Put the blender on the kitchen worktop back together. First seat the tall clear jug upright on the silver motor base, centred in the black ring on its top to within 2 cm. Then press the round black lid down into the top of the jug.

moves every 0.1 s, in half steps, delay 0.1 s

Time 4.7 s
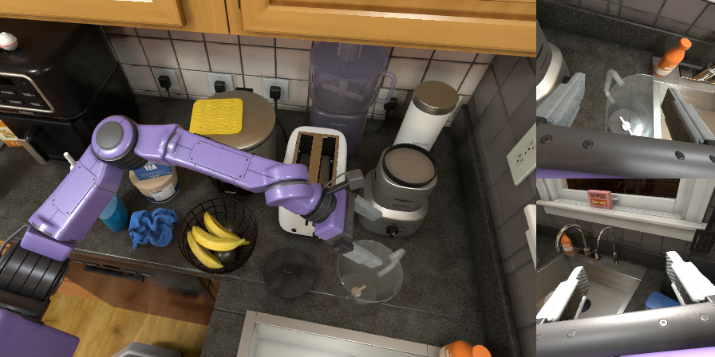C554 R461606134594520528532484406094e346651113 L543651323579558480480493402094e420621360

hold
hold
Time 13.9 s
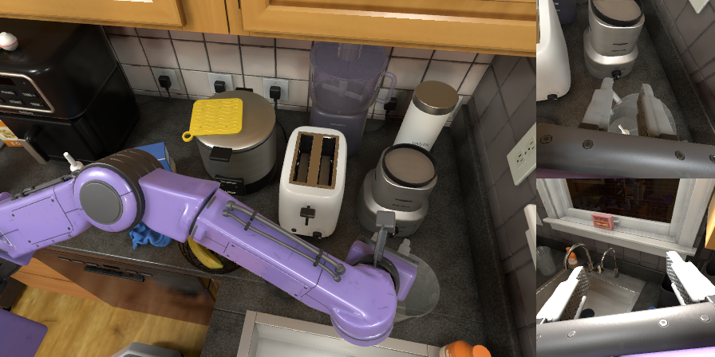C554 R461578134594520528532484406094e347622113 L547641317548558566583493445032e446589311

L482530521506546499500
L482530521506546499500
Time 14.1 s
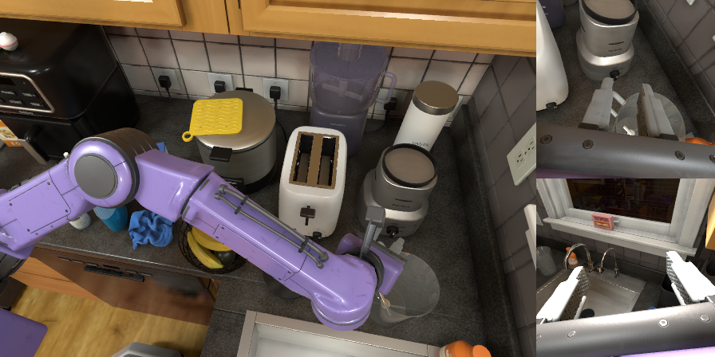C554 R461578134594520528532484406094e347622113 L545643319556557560576494436032e443586318

L481532520506546499500
L482540521506546499500
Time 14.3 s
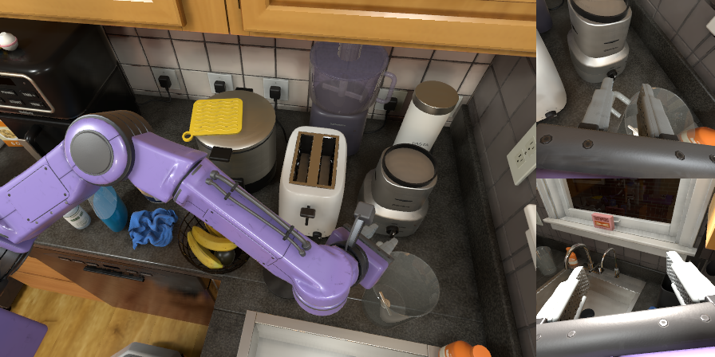C554 R461578134594520528532484406094e347622113 L544646321564556554567495426032e440584325

L481552520504546500500
L482574517504546500500
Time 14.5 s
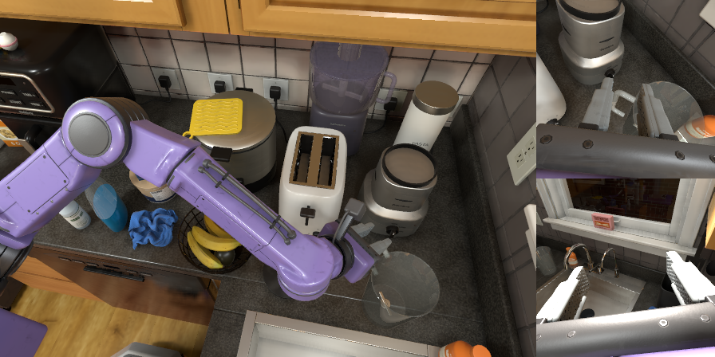C554 R461578134594520528532484406094e347622113 L542649322570555546557496418032e438584332

L483592514504546500500
L486602512504540500500
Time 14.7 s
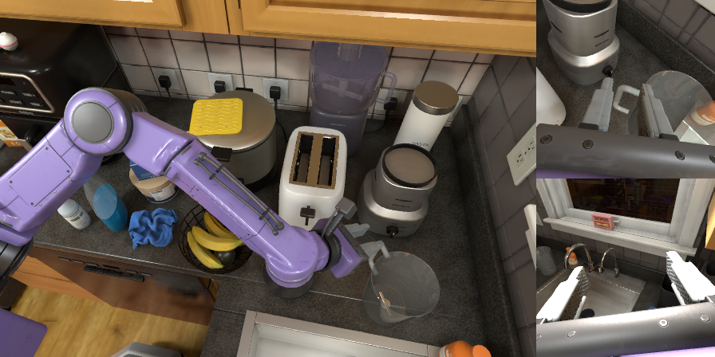C554 R461578134594520528532484406094e347622113 L541655324576554537546497411032e435585338

L487598509504532500500
L490582508504524500500
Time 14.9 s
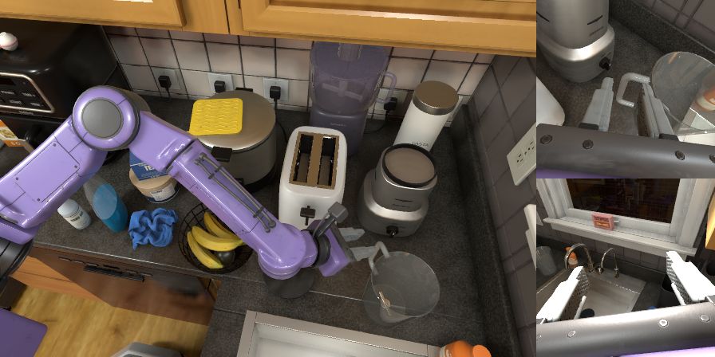C554 R461578134594520528532484406094e347622113 L540663325579553529535498406032e434589343

L491566505503518501500
L495540503
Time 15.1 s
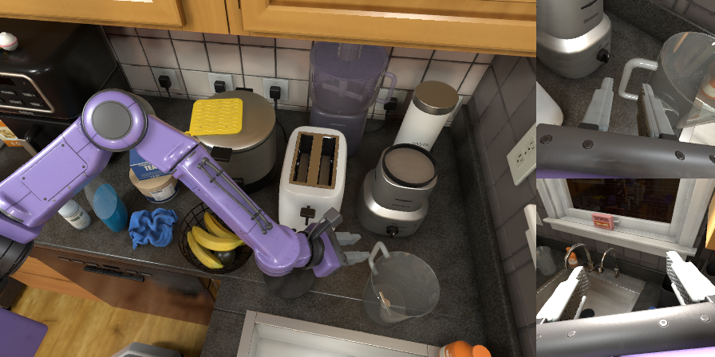C554 R461578134594520528532484406094e347622113 L539670325581553524529500404032e434593346

L498520501500506500500
hold
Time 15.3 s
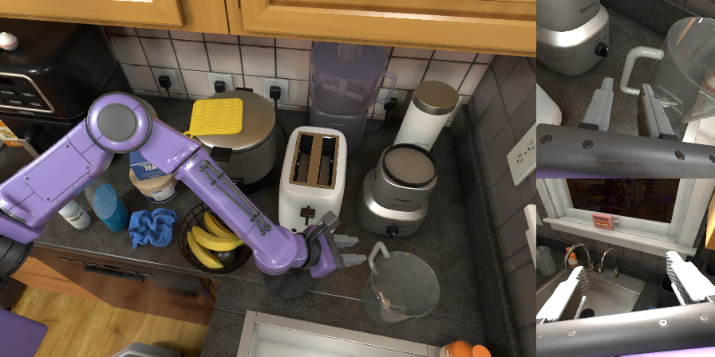C554 R461578134594520528532484406094e347622113 L539674325582553522526500403032e434595347

hold
hold
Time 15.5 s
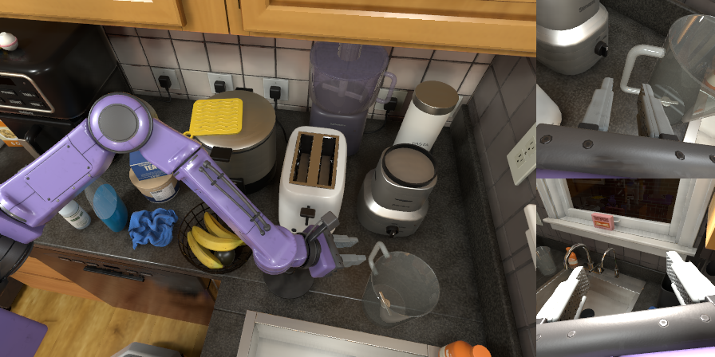C554 R461578134594520528532484406094e347622113 L539674325582553522526500403032e434596347

L511506503
L524512507
L541522512
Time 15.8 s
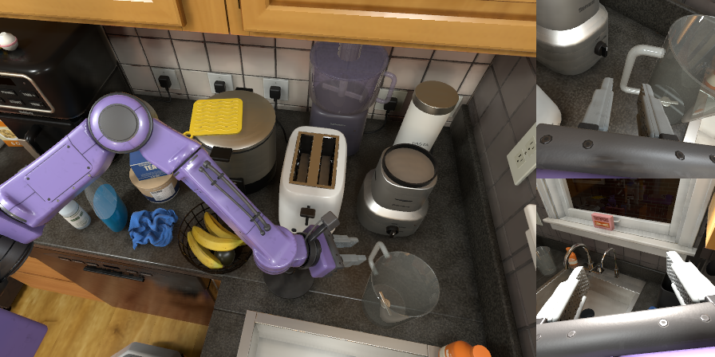C554 R461578134594520528532484406094e347622113 L539674326582553522526500403032e435596347

L552528515
L553530514500498500500
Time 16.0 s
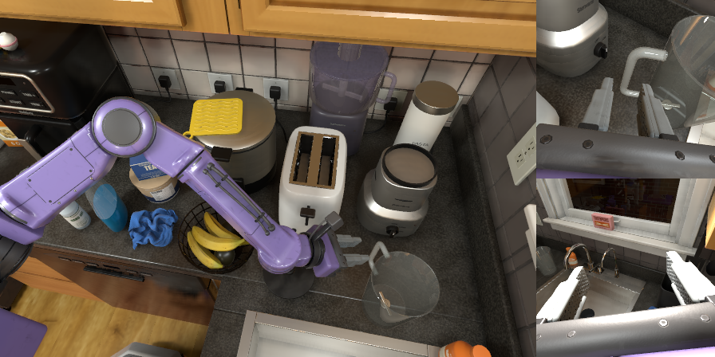C554 R461578134594520528532484406094e347622113 L542675326582553522526500403032e436597346

L548526513
L540520510
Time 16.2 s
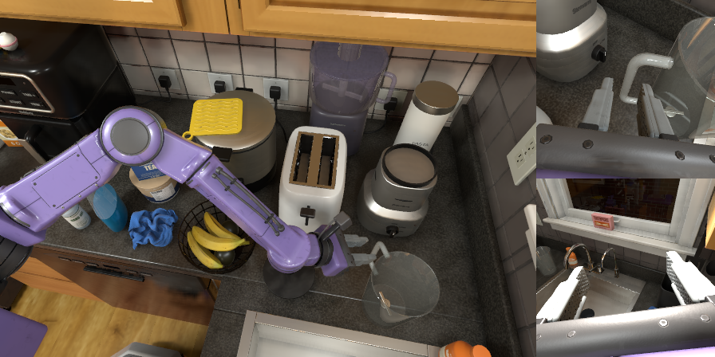C554 R461578134594520528532484406094e347622113 L546678328582553522526500403032e439600344

L529516507
L516510505
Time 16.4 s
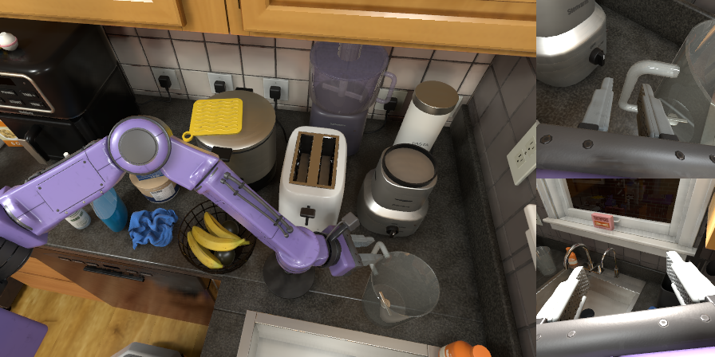C554 R461578134594520528532484406094e347622113 L550680329582553522527500404032e441602341

L508504502
hold
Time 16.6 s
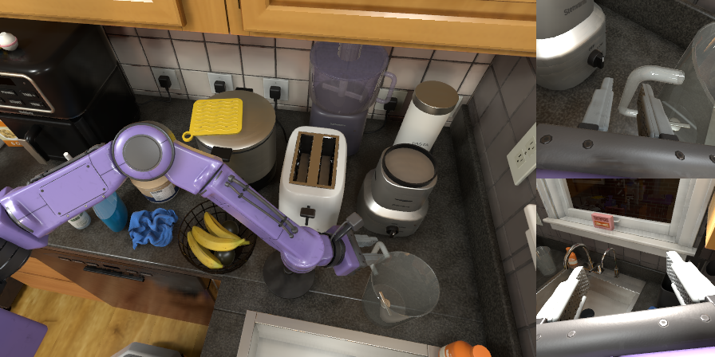C554 R461578134594520528532484406094e347622113 L552681329582553522527500404032e442604340

hold
hold
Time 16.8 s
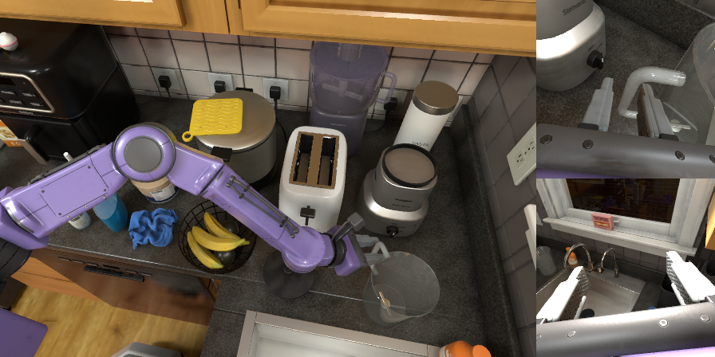C554 R461578134594520528532484406094e347622113 L552681329582553522526500404032e442604340

L498500501500500500468
hold
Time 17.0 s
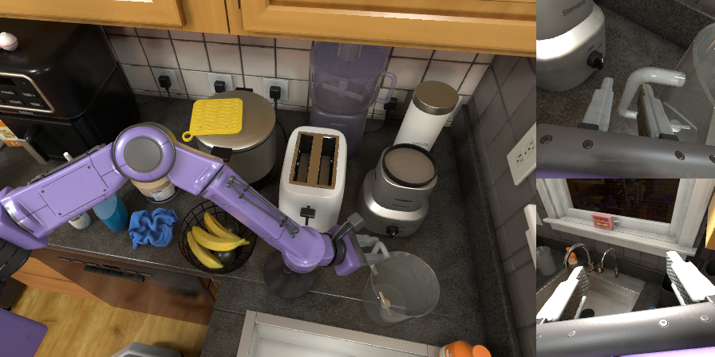C554 R461578134594520528532484406094e347622113 L552681329582553522526500404029e442604340

hold
hold
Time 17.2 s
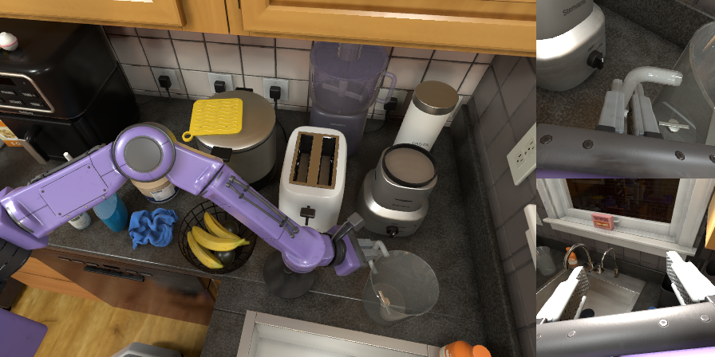C554 R461578134594520528532484406094e347622113 L552681329582553522526500404011e442604340

L500500500
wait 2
L501482502500498500500
L499462503500496500500e494472497
L500428504500492500500e488452495
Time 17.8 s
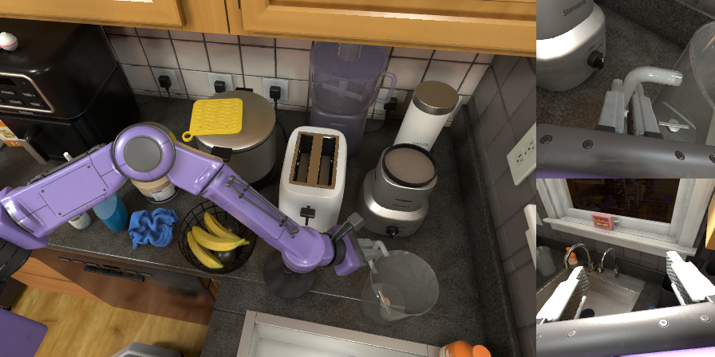C554 R461578134594520528532484406094e347622113 L552681329581553523527501404011e442604340

L500396504498490496500
L497368504496486497500
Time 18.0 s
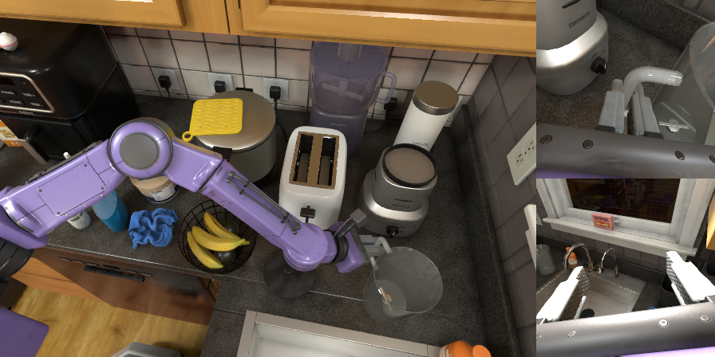C554 R462578134594520528532484406094e347622113 L552676330580554525529502404011e442601339

L497354506496484497500
L497346506495482496500
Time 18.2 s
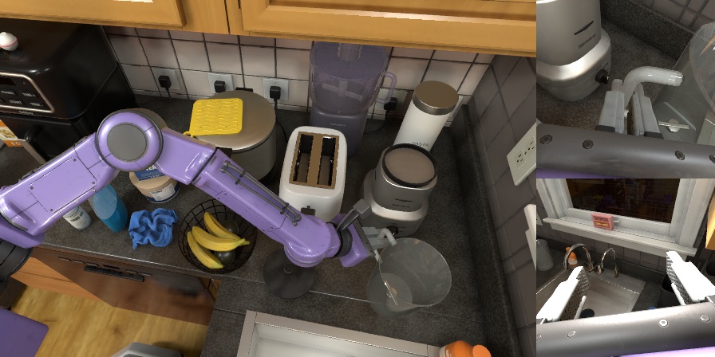C554 R461578134594520528532484406094e347622113 L552666331580554528532502405011e440596339

L498348513495482496500
L499350523495478496500
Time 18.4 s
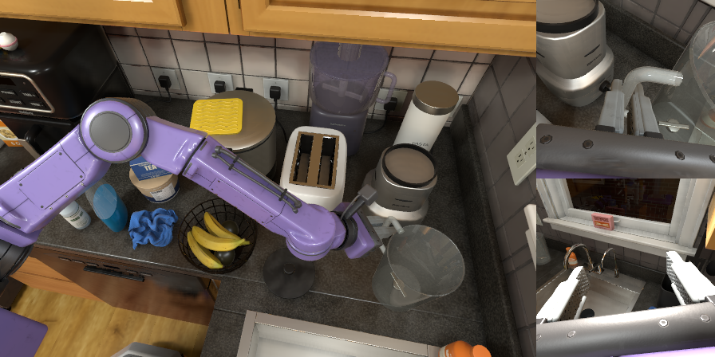C554 R461578134594520528532484406094e347622113 L552654331578554532536502407011e438590339

L498352538496474497500
L498364563498468496500
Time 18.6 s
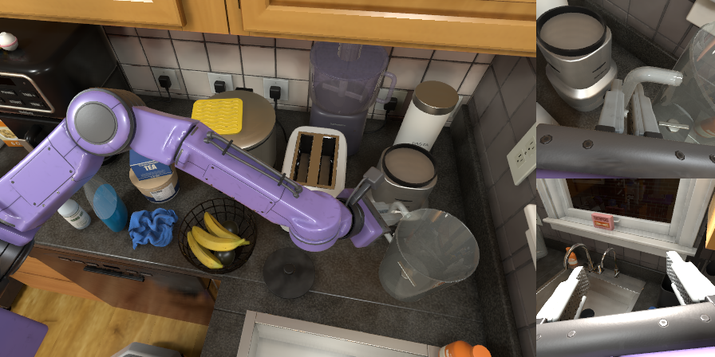C554 R461578134594520528532484406094e347622113 L552643333576554536542502409011e435585338

L496378589497462495500
L497408616497456495500
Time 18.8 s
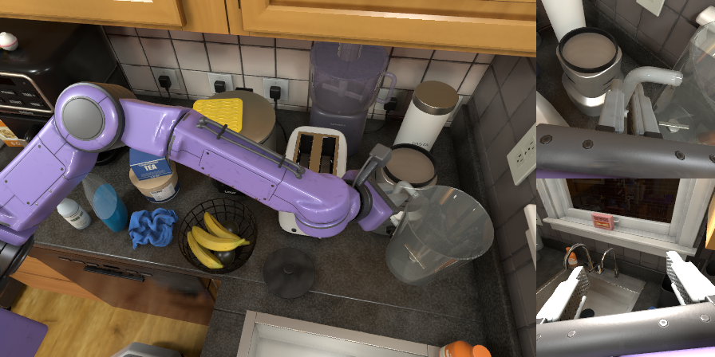C554 R461578134594520528532484406094e347622113 L552632338573554543550502413011e434582337

L497436632495452496500
L496466643498450496500
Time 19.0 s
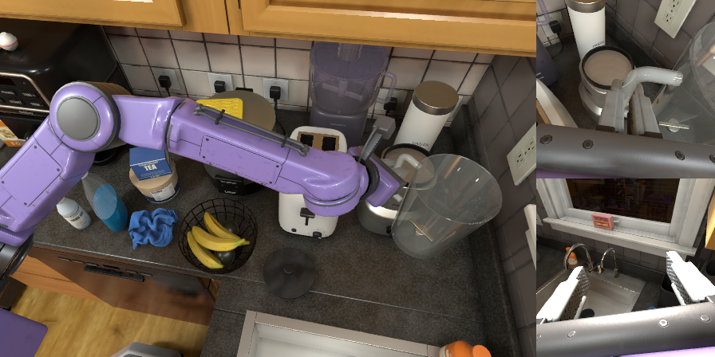C554 R461578134594520528532484406094e347622113 L552625348567553551560502420011e433581336

L495486644498452496500
L494496635498456496500
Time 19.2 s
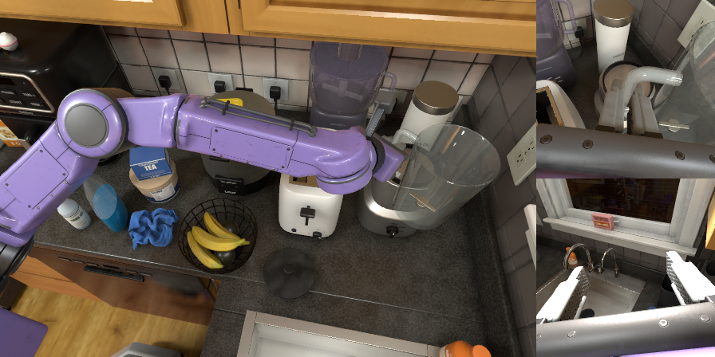C554 R461578134594520528532484406094e347622113 L551622359559554560571502429011e435582335

L493500620498462496500
L495502599498468496500
